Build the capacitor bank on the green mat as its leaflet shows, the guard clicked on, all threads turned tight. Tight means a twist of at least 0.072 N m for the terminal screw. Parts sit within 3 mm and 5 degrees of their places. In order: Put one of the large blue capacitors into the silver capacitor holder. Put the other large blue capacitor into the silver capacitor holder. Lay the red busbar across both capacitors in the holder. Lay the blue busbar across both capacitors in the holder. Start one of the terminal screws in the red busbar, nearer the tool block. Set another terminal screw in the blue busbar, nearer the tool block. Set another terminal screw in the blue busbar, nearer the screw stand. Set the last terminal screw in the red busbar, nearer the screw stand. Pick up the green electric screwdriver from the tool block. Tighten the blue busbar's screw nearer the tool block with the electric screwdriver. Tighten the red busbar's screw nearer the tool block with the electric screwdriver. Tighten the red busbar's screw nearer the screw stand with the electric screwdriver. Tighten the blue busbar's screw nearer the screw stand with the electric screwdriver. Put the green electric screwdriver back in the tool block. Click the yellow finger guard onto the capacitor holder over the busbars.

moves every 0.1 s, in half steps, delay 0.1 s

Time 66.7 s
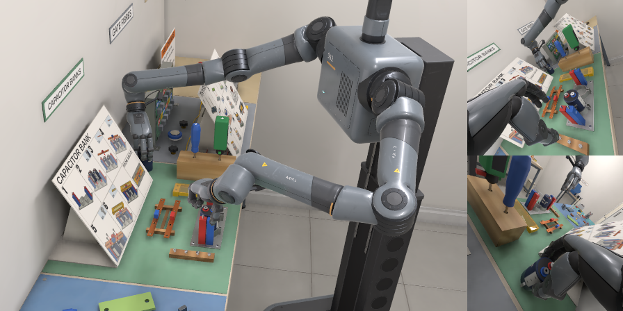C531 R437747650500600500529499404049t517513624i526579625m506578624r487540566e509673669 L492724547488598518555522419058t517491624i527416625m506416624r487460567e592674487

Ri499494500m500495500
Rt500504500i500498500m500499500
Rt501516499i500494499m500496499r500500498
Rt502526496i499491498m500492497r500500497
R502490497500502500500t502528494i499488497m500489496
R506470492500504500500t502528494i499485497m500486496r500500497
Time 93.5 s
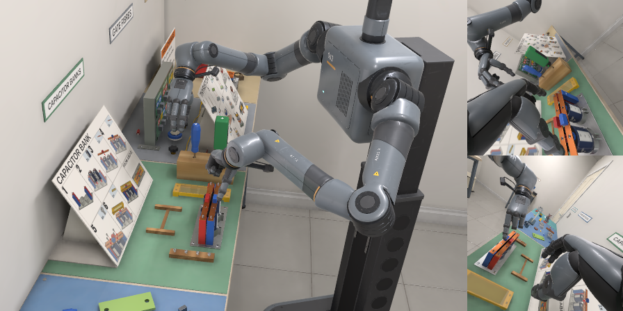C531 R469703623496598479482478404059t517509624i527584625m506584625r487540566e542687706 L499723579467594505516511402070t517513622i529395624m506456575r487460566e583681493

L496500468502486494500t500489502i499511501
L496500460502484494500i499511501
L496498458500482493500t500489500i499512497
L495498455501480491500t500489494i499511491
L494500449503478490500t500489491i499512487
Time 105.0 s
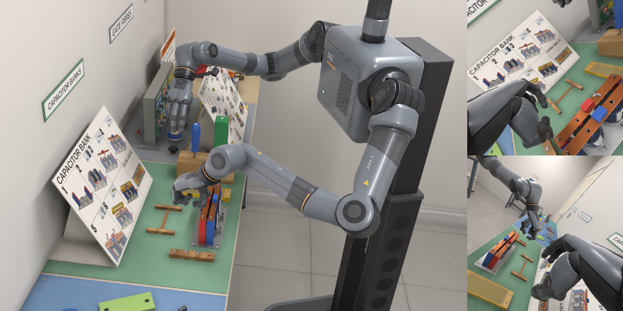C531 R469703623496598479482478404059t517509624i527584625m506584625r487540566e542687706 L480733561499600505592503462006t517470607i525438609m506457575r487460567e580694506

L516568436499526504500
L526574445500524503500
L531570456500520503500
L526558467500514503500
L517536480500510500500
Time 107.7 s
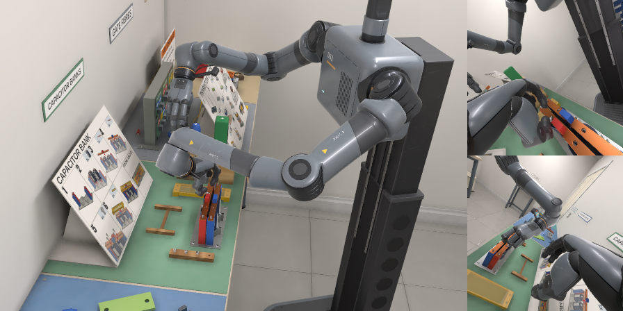C531 R469703623496598479482478404059t517509624i527584625m506584625r487540566e542686706 L493734589516597520452525416006t517470607i525438609m506457575r487460567e548680521

L501500498
hold
hold
hold
hold
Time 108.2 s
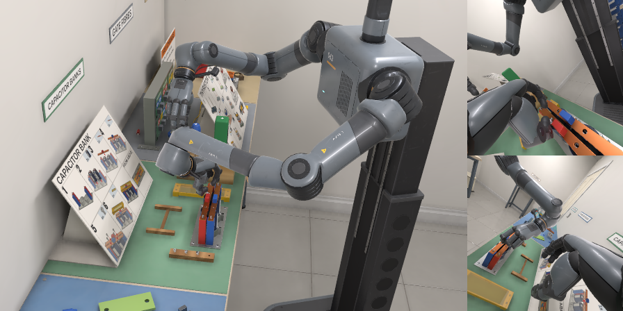C531 R469703622496598479482479404059t517509624i527584625m506584625r487540566e542687706 L493735589516597520451525416006t517470607i525438609m506457575r487460567e548680522

L498506496500498500500
L496512495500494500500
L496516495500494500500
L496516495500496500500
L500516497
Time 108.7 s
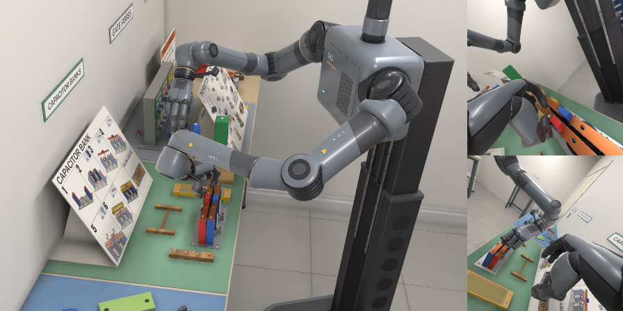C531 R469703623496598479482478404059t517509624i527584625m506584625r487540566e542687706 L492736588515597520454525415005t517469607i525438609m506457575r487460567e548680522

L501514498
hold
Lt500500501
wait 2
Lt501495500i500505500
hold
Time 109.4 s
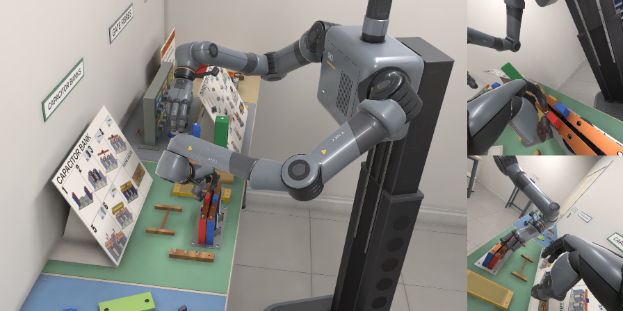C531 R469703623496598479482478404059t517509624i527584625m506584625r487540566e542687706 L492739588515597520454525415006t517469608i525438609m506457575r487460567e548681523

Li500505500
Li500505500
Lt501497500i500505500
Li499505500
Lt500496500i500500499
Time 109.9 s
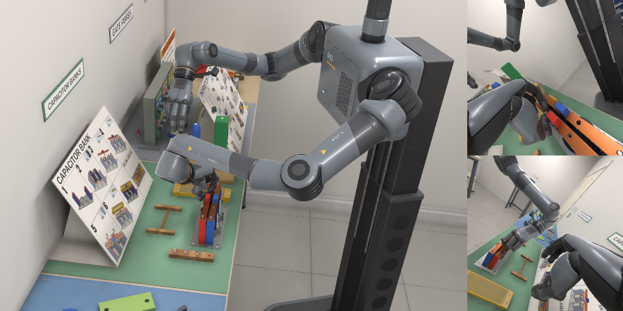C531 R469703623496598479482478404059t517509624i527584625m506584625r487540566e542687706 L492739588515597520454525415000t517465608i525445609m506457575r487460567e548681523

Lt501499498i500502498
Lt501497497i500504497m500500497r500500497
hold
Li500503500m500500497r500500497
L498496496t501498499i500501500m500500497r500500497
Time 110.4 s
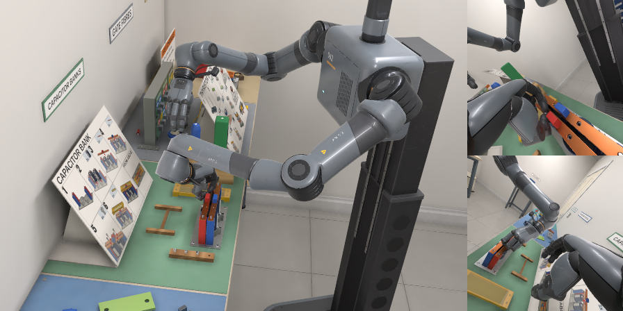C531 R469703623496598479482478404059t517509624i527584625m506584625r487540566e542687706 L492739588516597520454525415000t516465607i524447608m506456573r487460565e548681523

L496492495m500500497r500500497
L496490495i500501500r500499498
L498486499e497490490
L500482500
L500486500
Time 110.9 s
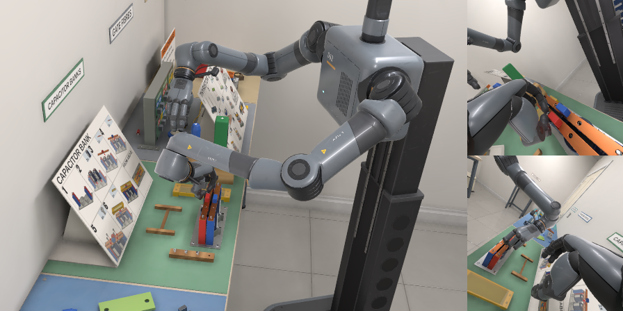C531 R469703623496598479482478404059t517509624i527584625m506584625r487540566e542687706 L491737587516597520454525415000t516465607i524447608m506456569r487459561e548680522

L500492500
hold
hold
hold
L503500500496480502500
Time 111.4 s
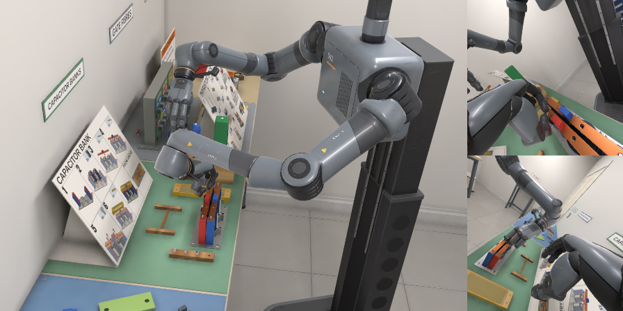C531 R469703623496598479482478404059t517509624i527584625m506584625r487540566e542687706 L491735587515597520454525415000t517465607i524447608m506456569r487459561e548679521

L503500500490460503500
L505502496485446504500
L504500498482438505500
L506500499482436505500
L504500501482436505500
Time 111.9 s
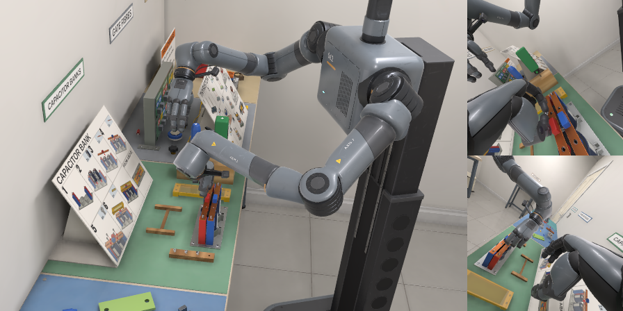C531 R469703622496598479482478404059t517509624i527584625m506584625r487540566e542687706 L492735587506599513495513401000t517465607i524447608m506456569r487459561e558681510

L503500502483436503500t502496499
L503500502484436501500i500502499m500500499r500500499
L503500502484436498500m500499498
L502500501483436496500t501495498i500503499r500500498
L500500500485434494500m500499498r500499498
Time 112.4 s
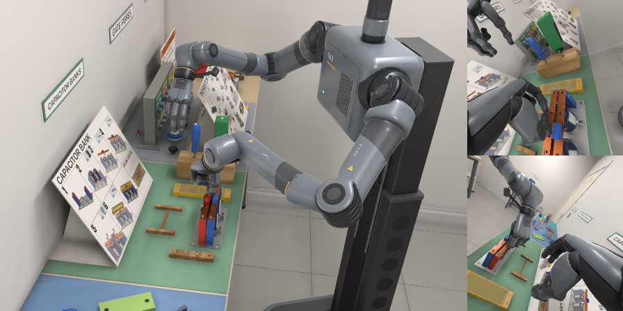C531 R469703623496598479482478404059t517509624i527584625m506584625r487540566e542687706 L492735586502600501546500411000t517465608i524447608m506456568r487459561e568684504

L500502500484436491500t501495497m500500498
L500500500485436490500
L498500499486436488500
L498500499486436488500
L498500499486436488500
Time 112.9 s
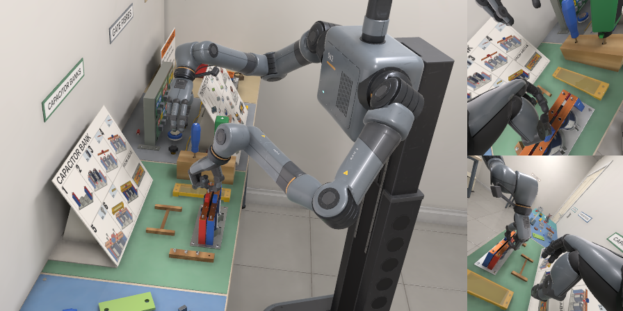C531 R469703623496598479482479404059t517509624i527584625m506584625r487540566e542687706 L493735586516598492590482460000t517464608i524447609m506456566r487458559e568691511

L498500499488444489500
L500500497490458490500
L501500498495476494500t501496498
Lt501497498i500502500m500500501
Lm500500502r500501501
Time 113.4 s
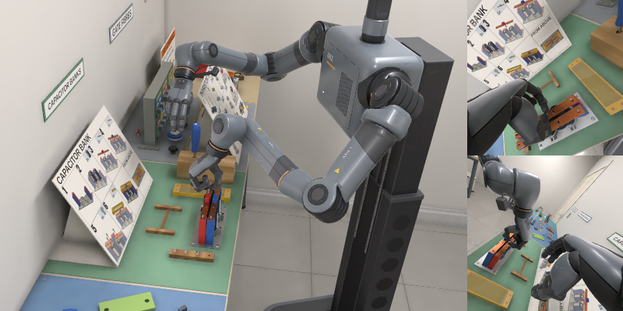C531 R469703623496598479482478404059t517509624i527584625m506584625r487540566e542687706 L493735586528596493596472498000t517464608i524447609m506456566r487458559e564695520

Lr500501502
Lm500500502
hold
hold
L499500504
L500502510
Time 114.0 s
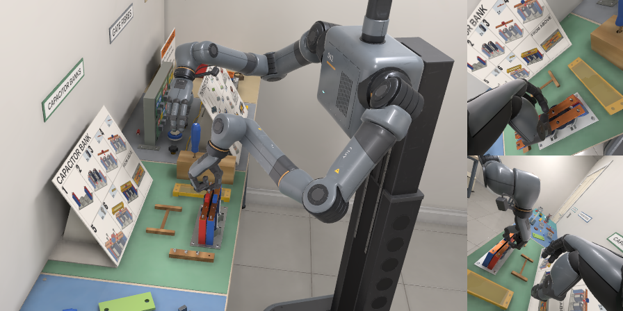C531 R469703623496598479482478404059t517509624i527584625m506584625r487540566e542687706 L493735586528596493596472498000t517464607i524447610m506456568r487459560e564695520

L502504511500500497500
L502506511500502497500
L500506507
L500506503
L501506498
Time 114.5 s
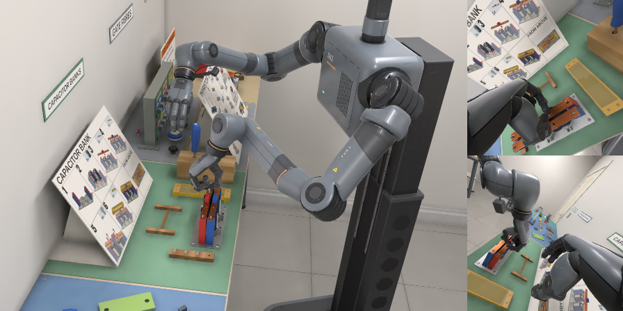C531 R469703623496598479482478404059t517509624i527584625m506584625r487540566e542687706 L493736588529595492595470497000t517464607i524447610m506456568r487459560e563695522

L501506498
L501506498500500503500
L500504500502500504500
L501504498503500507500
L501504498504500512500
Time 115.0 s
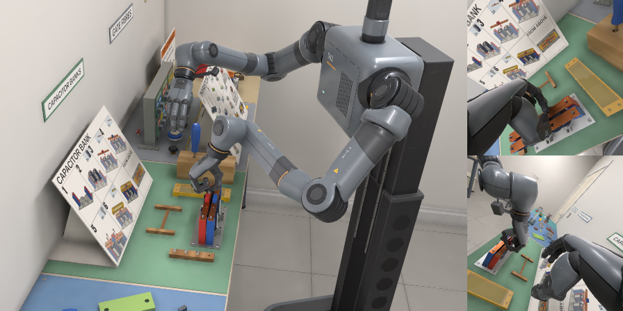C531 R469703623496598479482478404059t517509624i527584625m506584625r487540566e542687706 L493738588528596493596472497000t517464607i524447610m506456568r487459560e564695522

L504504498504500515500
L504504498504500515500
L501504498504500512500i500503498
L501506498503500510500
Lm500500499r500500499
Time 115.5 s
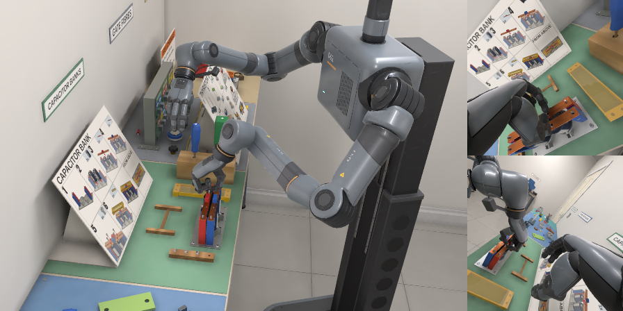C531 R469703623496598479482478404059t517509624i527584625m506584625r487540566e542687706 L493738588516599497599484496000t517464607i524447609m506456568r487459560e569697519

Lt502496499i500503498m500500498
L498504499t501496499r500499498
Lm500500498
hold
hold
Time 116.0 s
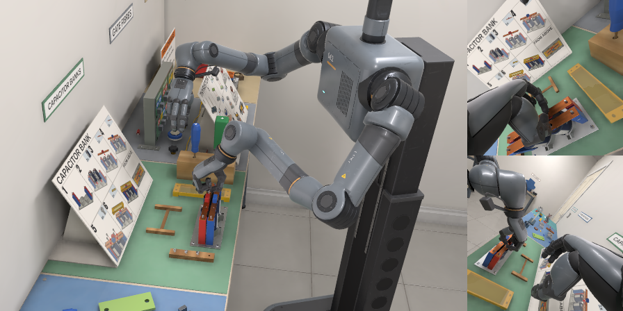C531 R469703623496598479482478404059t517509624i527584625m506584625r487540566e542687706 L493738588514599497599486496000t517464607i524448609m506456566r487458559e570697518

L498502499497498493500
L496498499495498487500
L496496499495498482500
L497492500495500482500t501498500i500502499
L499488502495500487500m500500501r500501501
